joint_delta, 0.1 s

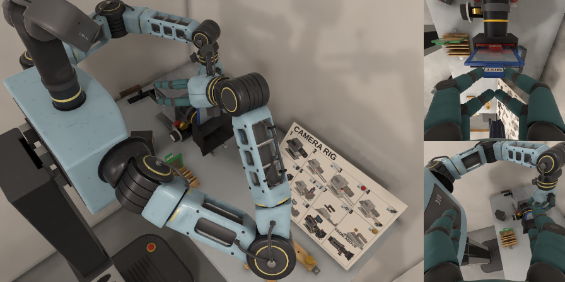R joints 47 60 -1 138 129 -81 95, 282 -107 587, 4 84 -54, 96 -18 -22, 112, tips 19 -66 131, 19 66 131, -19 66 131, -19 -66 131. L joints 89 25 -87 91 -88 85 65, 485 31 336, 0 -13 -99, 100 -1 0, 27, tips 19 21 131, 19 -22 132, -19 -7 127, -19 8 127. Torso joints 917. Base. Camera -53 -579 1113, 41 47 -78, 75 -66 0

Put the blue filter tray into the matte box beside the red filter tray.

R500500499500500500500500 L486499490497487485496485t500489496i500517494m500501500r500499500 B500500500
